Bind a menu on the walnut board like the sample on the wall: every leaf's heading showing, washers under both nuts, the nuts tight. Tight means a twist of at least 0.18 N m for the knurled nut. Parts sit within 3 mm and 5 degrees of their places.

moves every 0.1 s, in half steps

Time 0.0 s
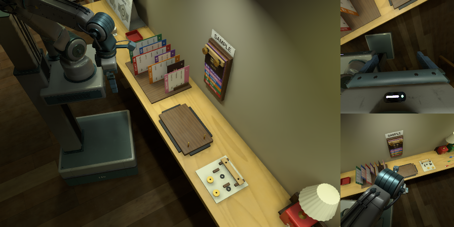C553 R445681430500600499519499402110e362608459

hold
B500500503
B499500509
B498500519
B498500531
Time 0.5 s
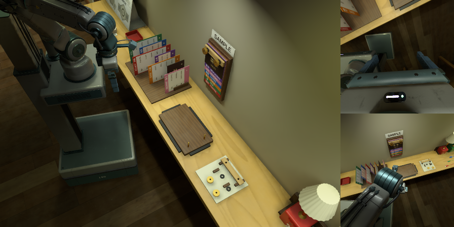C553 R446681431500600499521499402110e363608459

B497500541
R502500502 B496500550
B495500557
B495500565
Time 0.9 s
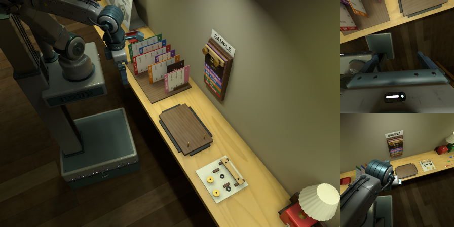C553 R452681442500600499534499406110e366608459

B495500571
B494500577
B493499582
R500500502 B493499586
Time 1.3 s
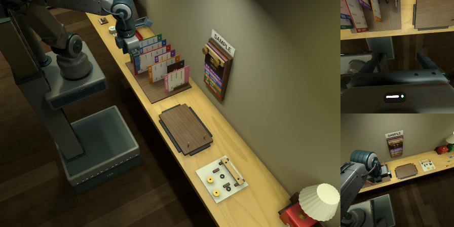C553 R459681460500600499552499415110e372608459

B493499589
B493499589
B493499590
B493499588
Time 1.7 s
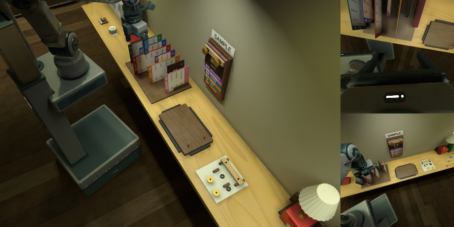C553 R462681483500600500571499430110e378608460

B493499586
B493499582
B494499577
B495499571
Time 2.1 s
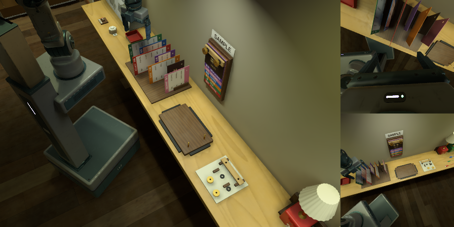C553 R460681504501600500586499448110e383608463

B495499564
B495500556
R500500498 B496500548
R502500498 B497500539
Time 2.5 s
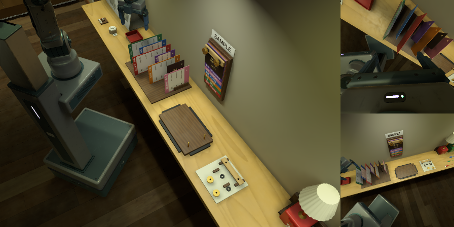C553 R456681518501600500593499463110e387608465

B498500530
B499500519
B499500509
R500500498 B497500506
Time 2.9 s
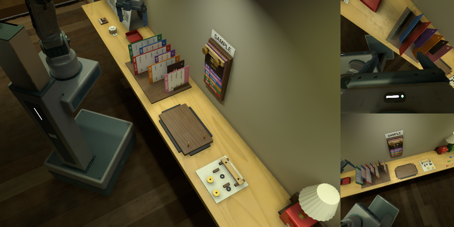C553 R454681524501600500595499469110e388608466

B492500512
B484499524
B475499536
R498498500 B468498545
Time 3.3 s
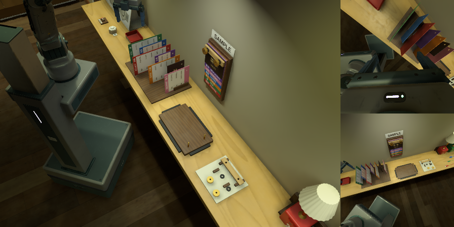C553 R450681524501600500597499475110e387608463

B462498553
R500500502 B456497562
B450497569
B446496576
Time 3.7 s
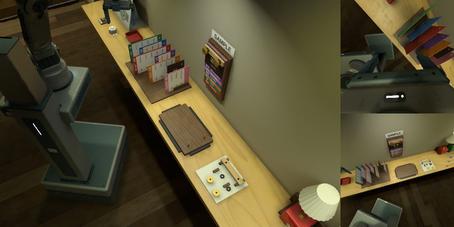C553 R438681522501600500600499491110e387608451

B443496581
B441495585
R500500500 B440495585
B440495586
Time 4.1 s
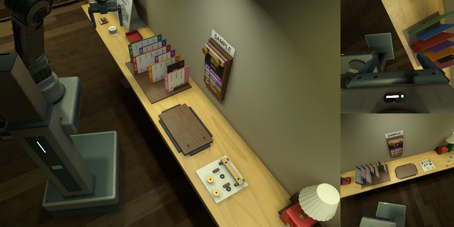C553 R423681517501600500599499515110e390608436

B442495583
B444495580
B447496576
B450496569
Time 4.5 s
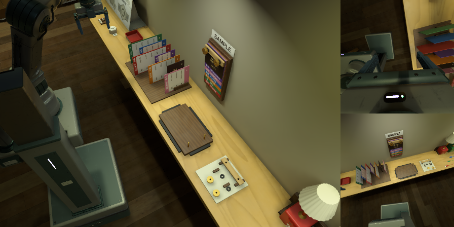C553 R410681509501600500593499537110e396608422

B455497563
B461497555
B468498544
B475498534
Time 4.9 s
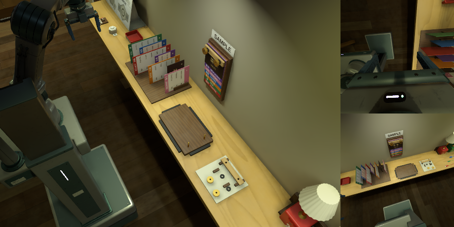C553 R402681501501600500586499552110e402608414

R500500500 B483499523
B491499513
R502500500 B496499501
B493499489
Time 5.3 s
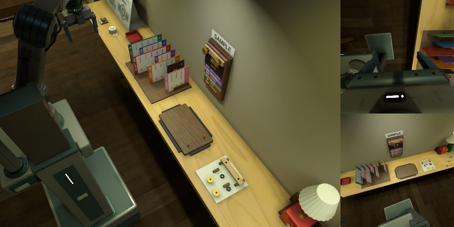C553 R401681498501600500583499555110e405608411

R502500500 B484499474
B474500457
B465501440
R502500498 B459502425
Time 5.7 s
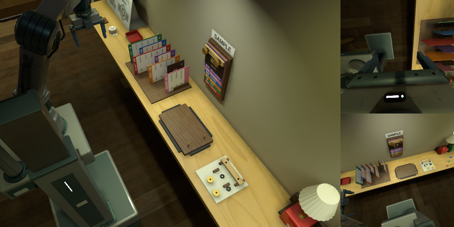C553 R414681487501600500588499548110e410608400

B454503417
R502500498 B451504410
B449505408
B450505410
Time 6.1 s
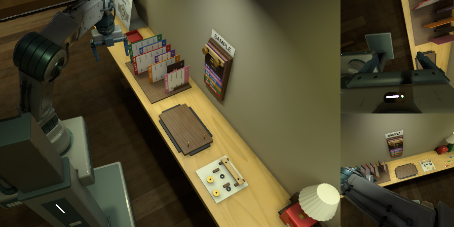C553 R441681459501600500596499528110e418608374

B452505416
B456505424
B461504434
B468503448
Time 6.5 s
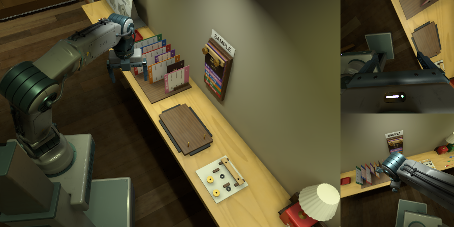C553 R460681426501600500600499507110e420608349

B476502464
R498500504 B486502479
hold
R498500504
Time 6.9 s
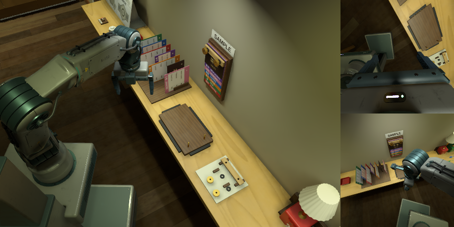C553 R465681414501600500600499499110e419608340

hold
hold
hold
hold
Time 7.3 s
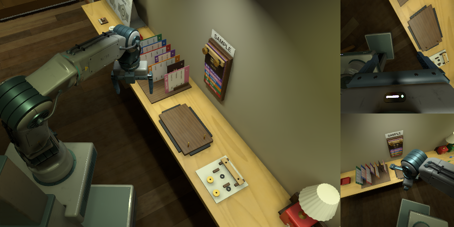C553 R464681415501600500600499500110e419608340

R502498506502500490460 B500500500
R506498514504502480460
R504496522509502470460
R503494528513500464460
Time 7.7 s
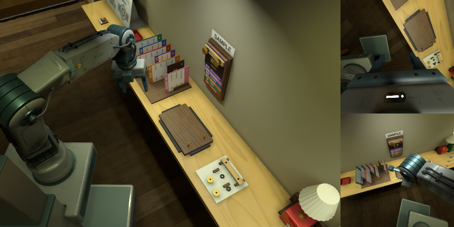C553 R465681417509600502600491499070e415607340

R501490528521498466460
R501488530527496471500e481510456
R503490530533496475500
R503490532536496479500
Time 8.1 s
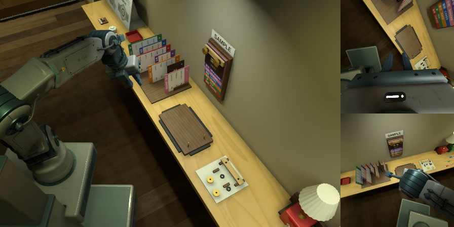C553 R465679423533592520594467497026e409607333

R503490534538498481500
R505488536538498483500e467500477
R507490540538498485500e464494491
R505488544540498487500
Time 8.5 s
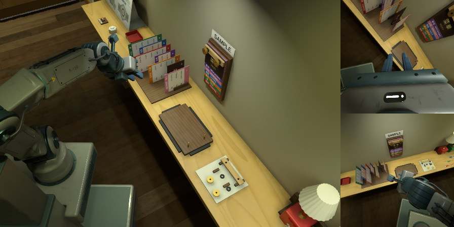C553 R466676431542579544590459488026e404608328

R507488548542500491500
R507488552542500495500
R505492558542502499500
R503494560542502503500
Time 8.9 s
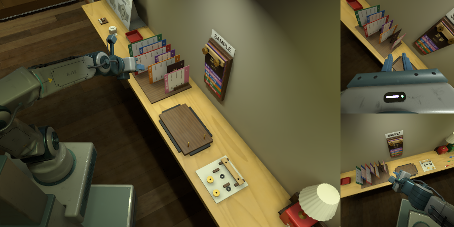C553 R467674441545562564589460476026e399605333

R501500560542504507500
R501504560542506511500
R497510558540508511500
R493514556540510511500
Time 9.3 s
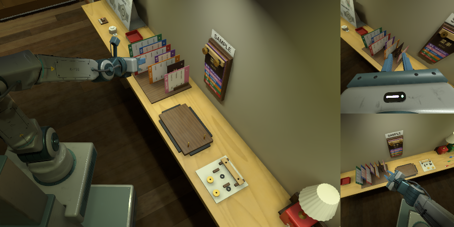C553 R467675453544545578590476464026e395600351

R489520556538512509500
R485528560538516507500
R479540566536520503500
R472552571534524497500
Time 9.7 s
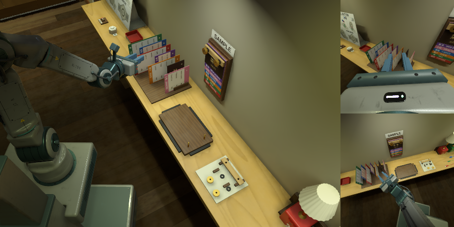C553 R464681465551527582586492449026e391599378

R464562573528524487500
R460570573522524480500e431582713
R456576569519524474500e417610702
R454578567519524470500
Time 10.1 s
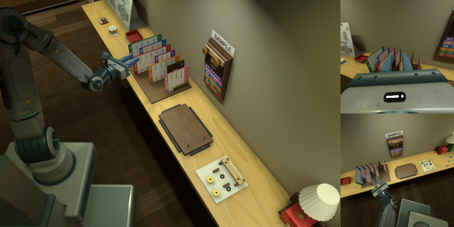C553 R456695479566508575576493435026e378613419

R455582561519522468500
R455584557519522470500
R455586551523524475500
R457582547526524479500
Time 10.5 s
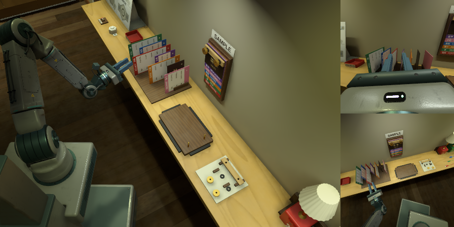C553 R447712490576484563562488423026e364643445

R463572537526522485500
R471560529524520491500
R480544520520516494500
R486530514514512496500
